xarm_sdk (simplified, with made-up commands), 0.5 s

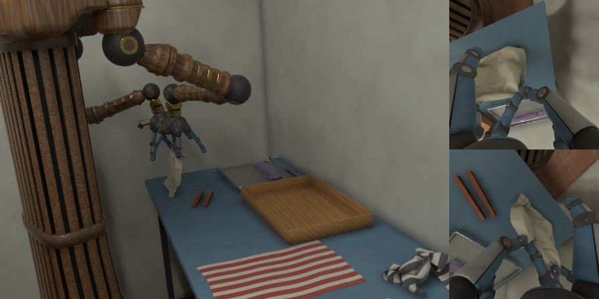R 483 161 179, 3 8 -100, 39 92 9, 0, tips 0 -4 179, 115 0 177, 0 14 177, -121 0 176. L 539 297 179, 22 -10 -97, -5 99 -11, 0, tips 0 3 178, 116 0 177, 0 -15 178, -116 0 177. Base. Camera -579 -1548 725, 59 76 -26, 77 -63 -8
right.set_servo_cartesian([483.4, 161.0, 179.0, 175.0, -0.4, 157.3])
right.set_gripper_position(0)
right.move_thumb(0.0, -3.9, 178.7)
right.move_index(115.0, 0.1, 177.0)
right.move_middle(-0.2, 14.3, 177.0)
right.move_ring(-120.6, 0.0, 175.6)
left.set_servo_cartesian([539.2, 296.6, 179.5, -173.6, 12.2, -176.0])
left.set_gripper_position(0)
left.move_thumb(0.0, 3.4, 178.1)
left.move_index(116.0, -0.2, 177.1)
left.move_middle(0.1, -15.4, 177.9)
left.move_ring(-116.0, -0.4, 177.0)
base.move(0.0, 0.0, 0.0)

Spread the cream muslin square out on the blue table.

right.set_servo_cartesian([484.0, 161.2, 178.3, 175.1, -0.5, 157.3])
right.move_thumb(0.0, 9.4, 170.6)
right.move_index(115.1, 0.1, 176.9)
right.move_middle(-0.2, -1.3, 167.9)
right.move_ring(-120.4, 0.0, 175.7)
left.set_servo_cartesian([540.2, 297.1, 178.7, -173.4, 12.5, -175.9])
left.move_thumb(0.0, -7.6, 171.1)
left.move_index(115.6, -0.2, 177.3)
left.move_middle(0.2, 0.6, 168.8)
left.move_ring(-116.5, -0.4, 176.8)
base.move(0.0, 0.2, 0.0)
